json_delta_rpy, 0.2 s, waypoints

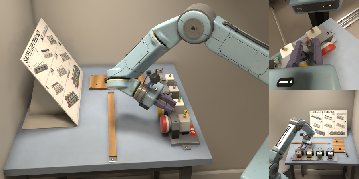R 469 125 94, -90 -23 -37, -25 97 -1, 30. Base. Camera -3 929 692, 53 -69 -49, -80 -61 -1

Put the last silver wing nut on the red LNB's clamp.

{"arm": {"position": {"x": 0.5, "y": 0.5, "z": -3.6}, "rotation": {"roll": 0.3, "pitch": -0.9, "yaw": 0.0}, "grip": 0.28}, "base": {"forward": 0.0, "left": 0.1, "turn_left": 0.0}}
